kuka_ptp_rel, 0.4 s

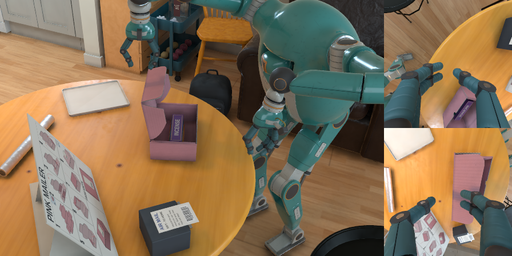R joints 130 41 -82 47 -76 103 66, 636 -131 297, 1 -1 -100, -86 51 -1, 47, tips 0 -33 145, 12 32 147, -12 31 147. L joints 112 93 -83 122 -87 74 45, 472 284 161, 20 -3 -98, 96 -18 21, 19, tips 0 18 145, 12 -17 147, -12 -17 147. Torso joints 400. Base. Camera 1192 979 970, -46 -66 -60, -84 54 4

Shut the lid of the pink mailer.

R: PTP_REL {A1 0.02, A2 0.08, A3 0.01, A4 0.18, A5 0.02, A6 0.00, A7 0.11}
R: GRIP(47.7)
L: PTP_REL {A1 0.01, A2 0.06, A3 0.01, A4 0.07, A5 0.00, A6 0.00, A7 0.02}
L: GRIP(18.5)
SET_base({forward 2.2, left 51.4, turn_left -2.81})
